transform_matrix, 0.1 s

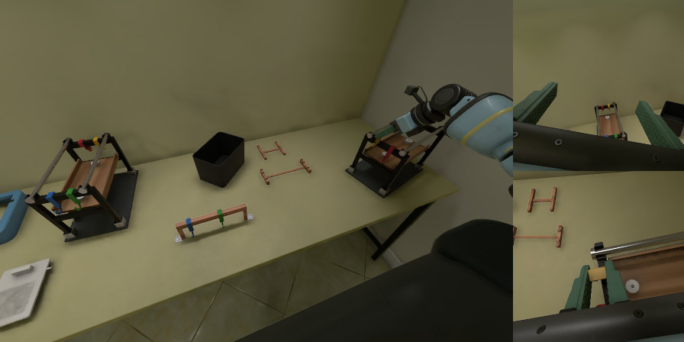R 579 -654 233, 57 14 -81, 24 -97 1, 20. L 406 401 617, 99 -12 -7, -14 -92 -37, 110. Base. Head -20 44. Camera 159 -28 638, 68 -25 -70, -34 -94 0
right matrix: 0.783 0.239 0.575 0.579 0.196 -0.971 0.136 -0.654 0.591 0.006 -0.807 0.233; gripper: 0.020
left matrix: 0.019 -0.135 0.991 0.406 -0.372 -0.921 -0.119 0.401 0.928 -0.366 -0.068 0.617; gripper: 0.110
base: 0.000 0.000 0.000
head: -0.348 0.769

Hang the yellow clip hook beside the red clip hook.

right matrix: 0.782 0.240 0.575 0.579 0.197 -0.971 0.136 -0.654 0.591 0.006 -0.807 0.229; gripper: 0.001
left matrix: 0.019 -0.135 0.991 0.406 -0.371 -0.921 -0.119 0.402 0.928 -0.366 -0.068 0.617
